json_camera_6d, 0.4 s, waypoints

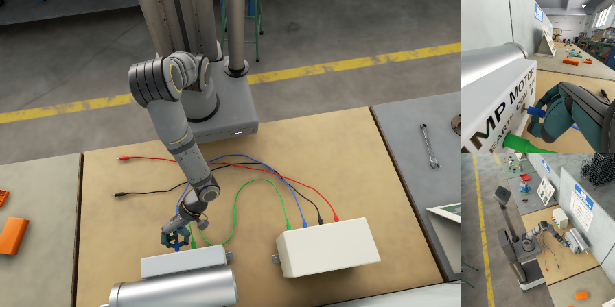R -158 274 825, 7 91 42, -100 7 1, 3, tips 13 27 90, 15 46 92, 5 38 52. Base. Camera 918, -3 -41 -91
{"arm": {"position": [-0.158, 0.274, 0.825], "rotation": [0.022, 0.416, -0.909, -0.997, 0.073, 0.009], "gripper": 0.003, "thumb": [0.013, 0.027, 0.090], "index": [0.015, 0.046, 0.092], "middle": [0.005, 0.038, 0.052]}, "base": [0.000, 0.000, 0.000]}

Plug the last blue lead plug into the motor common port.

{"arm": {"position": [-0.155, 0.280, 0.822], "rotation": [0.003, 0.416, -0.909, -0.999, 0.049, 0.020], "gripper": 0.000, "thumb": [0.018, 0.050, 0.076], "index": [0.020, 0.025, 0.074], "middle": [0.005, 0.038, 0.052]}, "base": [0.000, 0.000, 0.000]}
